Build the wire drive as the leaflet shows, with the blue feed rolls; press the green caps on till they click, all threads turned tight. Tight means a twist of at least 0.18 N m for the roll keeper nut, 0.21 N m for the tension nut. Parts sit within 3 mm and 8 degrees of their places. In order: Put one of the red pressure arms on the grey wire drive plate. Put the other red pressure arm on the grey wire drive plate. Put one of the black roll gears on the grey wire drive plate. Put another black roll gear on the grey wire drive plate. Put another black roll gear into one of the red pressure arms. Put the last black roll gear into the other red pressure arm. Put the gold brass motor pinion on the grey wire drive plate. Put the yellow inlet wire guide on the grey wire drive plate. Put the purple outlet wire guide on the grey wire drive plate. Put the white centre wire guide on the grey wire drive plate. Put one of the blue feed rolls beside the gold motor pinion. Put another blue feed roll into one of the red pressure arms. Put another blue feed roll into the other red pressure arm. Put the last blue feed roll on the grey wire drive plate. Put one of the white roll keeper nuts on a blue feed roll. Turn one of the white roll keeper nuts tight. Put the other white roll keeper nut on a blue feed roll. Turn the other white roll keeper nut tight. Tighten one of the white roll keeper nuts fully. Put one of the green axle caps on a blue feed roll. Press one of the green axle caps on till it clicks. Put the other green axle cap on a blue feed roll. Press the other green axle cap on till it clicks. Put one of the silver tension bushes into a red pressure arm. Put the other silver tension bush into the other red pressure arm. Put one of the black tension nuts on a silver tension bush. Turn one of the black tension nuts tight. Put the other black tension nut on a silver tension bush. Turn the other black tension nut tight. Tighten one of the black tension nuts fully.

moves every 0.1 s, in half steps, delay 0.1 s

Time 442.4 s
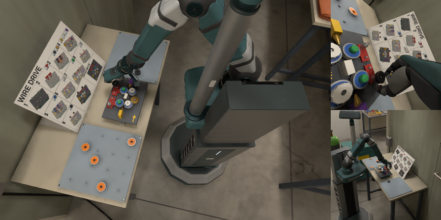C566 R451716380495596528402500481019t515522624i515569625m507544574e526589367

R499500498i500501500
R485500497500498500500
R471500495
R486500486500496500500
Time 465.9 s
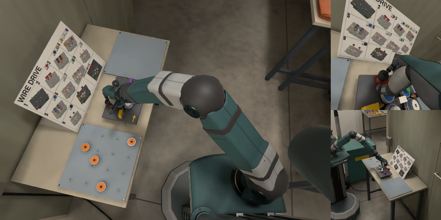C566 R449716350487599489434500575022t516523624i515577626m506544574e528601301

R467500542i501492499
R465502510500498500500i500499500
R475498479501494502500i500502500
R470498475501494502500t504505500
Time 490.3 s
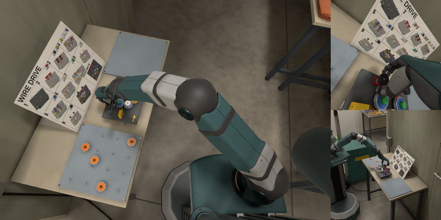C566 R446717351510600502413507548040t515519624i524575626m506575625e524605302

R499500496514470489500
R499500496515468490500
R499500496515470490500
R499500498509482495500
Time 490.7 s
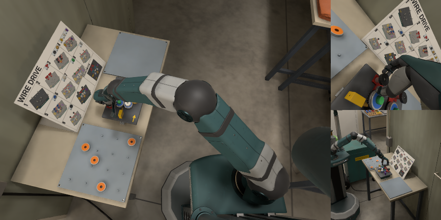C566 R446717351516597517404511527040t515519624i524575626m506575625e523605301

hold
hold
Rt500504500i500495500m500496500
hold
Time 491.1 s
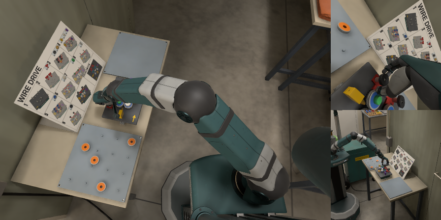C566 R446717351516596522403512520040t515519624i524574626m506575625e523605300

Rt500504500i500495500m500496500
Rt500504500i500494500m500496500
Ri500495500m500496500
Rt500504500i500494500m500496500
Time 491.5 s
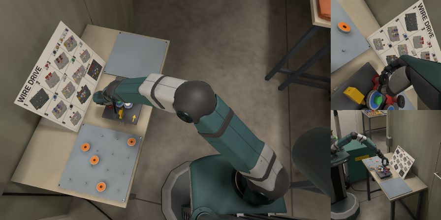C566 R446717351516596522403512520031t515524624i524569626m506570625e523605300

Rt500501500i500500499m500495500
Rt501511497i499493498m500495498
Rt502523493i498487496m500490496
R502498499t502525492i498486496m500489495
R502498499500502500500t502521493i498488496m500491496
R500496500493510501500t502522493i498487496m499489496
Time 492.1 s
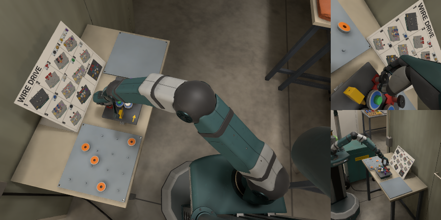C566 R446717351516596522403512520024t516527624i524566625m506567625e523606300

R500496503487520503500
R500496503487526506500t502521493
R500496503485528507500t503525492i497486496m500488496
R501496504485530507500t505528490i497484495m500487495
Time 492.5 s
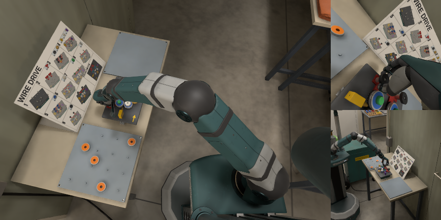C566 R446717351517598512406512531023t514528624i525565625m506567625e523606301

R502496506485530507500t507531488i497483494m500485494
R502496506486530508500
R504496505486530508500t509531488
R504494505487530510500t510531488
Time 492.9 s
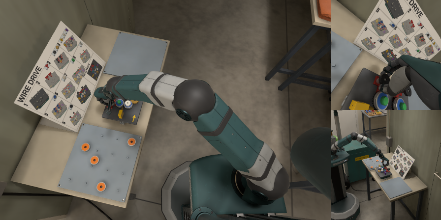C566 R446717351514599499413512548022t511528624i525564625m506567625e523607302

R503494508489530512500
R503494508489532512500t513529488m499484493
R503492508487532513500
R506492508490530513500t515529489i496483494
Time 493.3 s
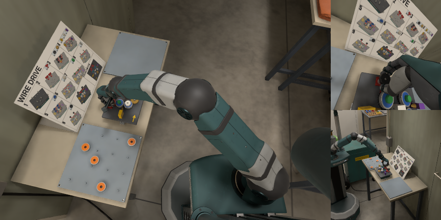C566 R446718351506599487425513565020t509530623i525564625m507566625e524606303

R506492508491528515500
R506492508492528516500
R506492508493526513500t515529488i495482493m499487494
R505492509495516509500
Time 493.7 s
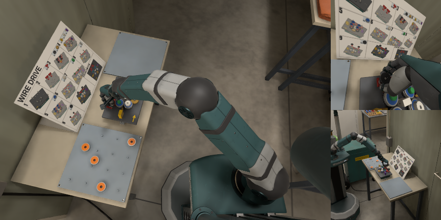C566 R446718350491597478441513580019t509530623i526565626m507564624e525605303

hold
Rt516529488i496481493m499488495
hold
Rt517530488
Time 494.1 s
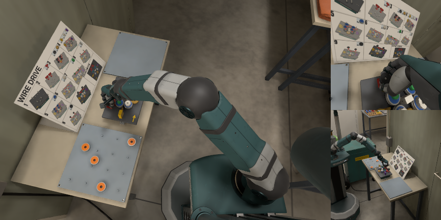C566 R446718350487596476446513583019t510530623i524565626m506564624e525605303

hold
hold
hold
R507490509t506530487i497478492m500487495
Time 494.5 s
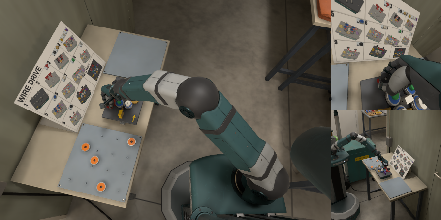C566 R446718350487596476446513583018t520531624i523564625m505563624e525605303

Rt499520492i499484495m500491497
Rt495503499i500496499m500498499
Rt494494501i500503500m500502500
R511490507t494493501i499505500m500504500
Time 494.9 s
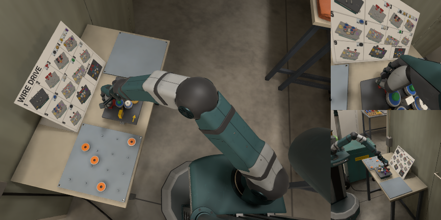C566 R445718350486596476446513583011t528535622i523562625m505561624e525605303

Rt494493501i499506500m500506500
R505494503t491489501i500509500m501511500
Rt489490500i500509499m501512500
Rt489491500i501505500m501506501
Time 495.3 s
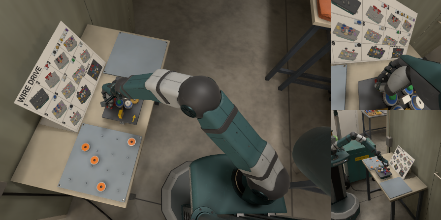C566 R447717352485596477447512584028t524525624i523569626m505567624e526605303

R502502499500500500500t496498500i501500500
Rt500502500
R500500497m500499500
R500500500
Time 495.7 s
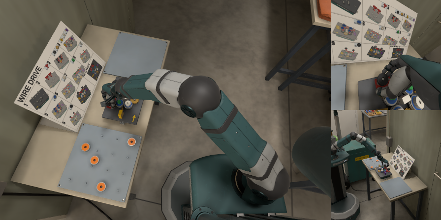C566 R447717352485596477447512584042t514517624i524575626m506575625e526605303

hold
hold
hold
R499498498506486495500
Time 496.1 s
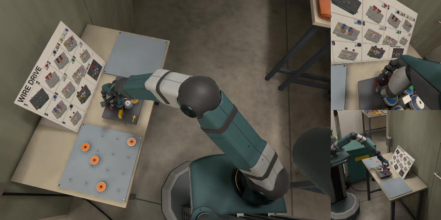C566 R447717352485596477446512584040t515519624i524574626m506575625e526605303

R498498497514472492500
R498498497515468490500
R498500497514470489500
R496500495514470489500
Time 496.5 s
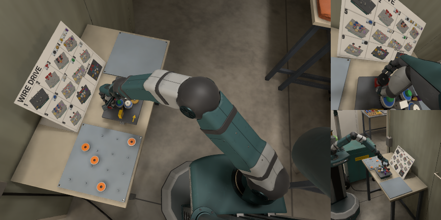C566 R447717351496599484432509573040t515519624i524574626m506575625e525605303

R496498495515468490500
R498498497517468489500
R498498497515468490500
R499500496514470489500
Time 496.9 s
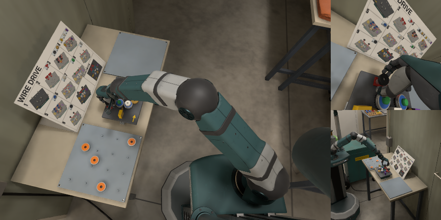C566 R446717351506600497417507555040t515519624i524574626m506575625e525605302

R499500496514470489500
R499500496515468490500
R498500497515468490500
R499500496515470490500
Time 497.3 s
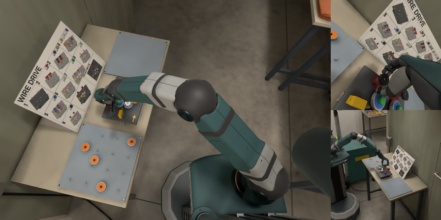C566 R446717351513599509408509538040t515519624i524574626m506575625e524605301

R499500496514472492500
R500500497508482494500
hold
R500500500
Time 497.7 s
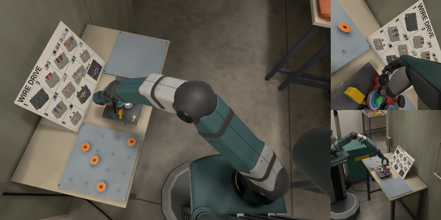C566 R446717351517596522403512520040t515519624i524574626m506575625e523605300

Rt500504500i500494500m500495500
R500498500
Ri500494500m500495500
Rt500503500i500494500m500495500
Rt500503500i500494500m500495500
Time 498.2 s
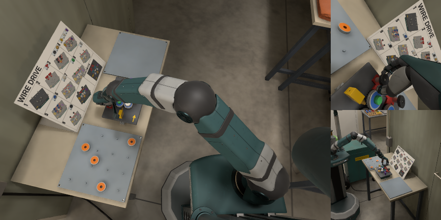C566 R446717351517596522403512520032t515523624i524569626m506570625e523605300

Rt500503501i500499500m501500500
Rt500504500i499501499
Rt500504499i499494499m500496499
Rt501516495i498487496m499489496
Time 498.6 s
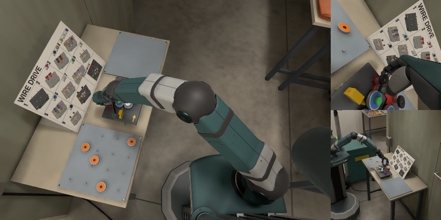C566 R446717351517596522403512520028t515525625i524568626m507569626e523605300

Rt503526490i497481494m499483493
Rt503531488i497481493m499483493
R501498502494510502500
R500496503488522504500
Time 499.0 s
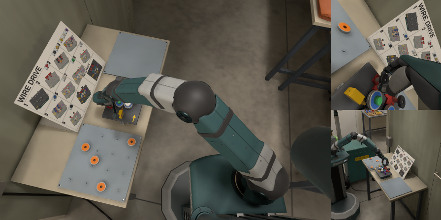C566 R446717351517596522403512520023t515528624i524565625m506567625e523606300

R501496504484526505500i497482494
R501496504484528505500t505530488
R502496506485530507500
R504496505486530508500
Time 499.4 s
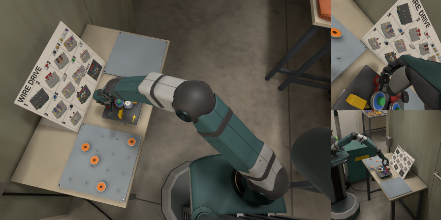C566 R446717350516598508407513536022t512527624i525563625m506567625e523606301

R504496505486530508500
R503494508486530508500t511530488m500483493
R503494508487532510500
R505494509487532513500
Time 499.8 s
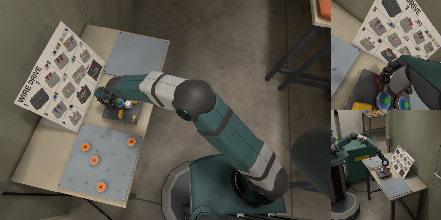C566 R446718350512599494417513554021t508529623i525563625m506567625e523607302

R505492509488532514500t515528489m499483493
R505492509490530513500
R506492511490530513500t518527490i495481493
R505492509491530515500
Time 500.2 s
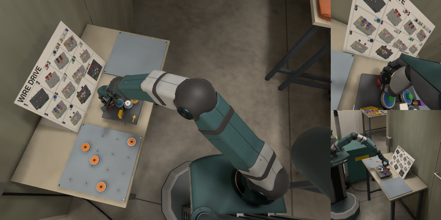C566 R446718350502599483430513570018t506531622i525564626m506564625e524606303

R503490508492530516500t519527489i495480492m499488494
R507488509492526516500
R506488508496516511500
Rt501527489i497483494
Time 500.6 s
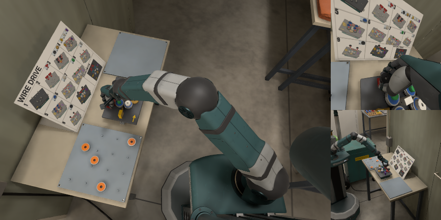C566 R446718350488597477444513582017t517530623i524563626m505562624e525605303

hold
R510488510
R510488510
hold
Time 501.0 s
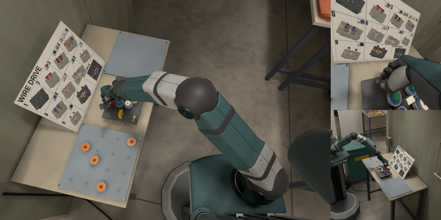C566 R445718350486596477445512583011t525535622i523561625m505561624e525605303

R510488510
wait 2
Rt496516494i498489496m501492497
Rt498506498i499496499m500497499
Rt500499500i500501500m500501500
Rt499497500i500503500m499503500
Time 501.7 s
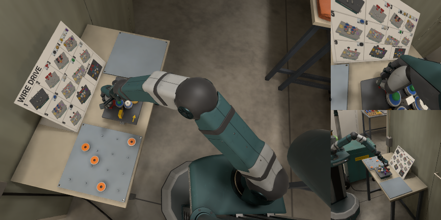C566 R445718350486596477446512583012t527534622i524562626m505561624e525605303

R508490507t498496500i499504500m499505500
Rt491490501i499510499m500512500
Rt487489501i499510498m501514500
R500498497t487490501i500508499m502508501
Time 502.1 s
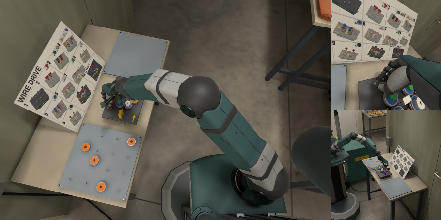C566 R447717352485596477446512583028t527525623i523569626m504568624e526605303

Rt491495501i501502500m502501501
Rt497500501i501499501
hold
Rt501503500
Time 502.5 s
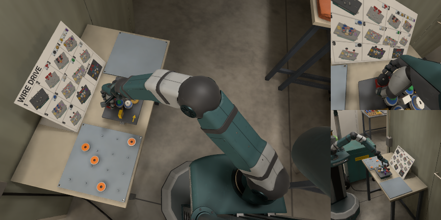C566 R446717351485596477446512583043t514517625i524576625m506575625e526604303

hold
R503500500
hold
R501496502
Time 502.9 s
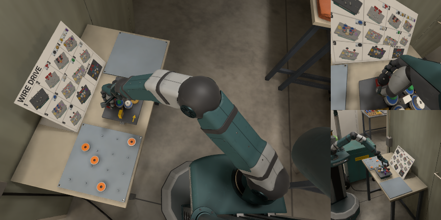C566 R447717351486596477446512583040t515519625i524575626m507574625e526604303

R498482501502498499500
R500466503505492496500
R503466513509482493500
R504474525514476489500
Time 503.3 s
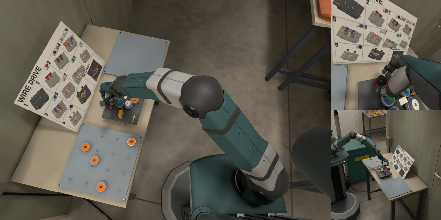C566 R447712352488597479442511581040t515519625i524575626m507574625e527602302

R505486535516472488500
R505492539517470486500
R507498538517470486500
R507500535516472488500
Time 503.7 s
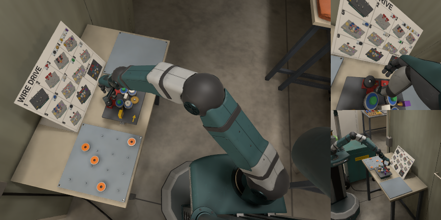C566 R448710360502600490427508568040t515519625i524575626m507574625e528603304

R507502535516472488500
R507504538517472486500
R507504538517470486500
R509506537517470486500
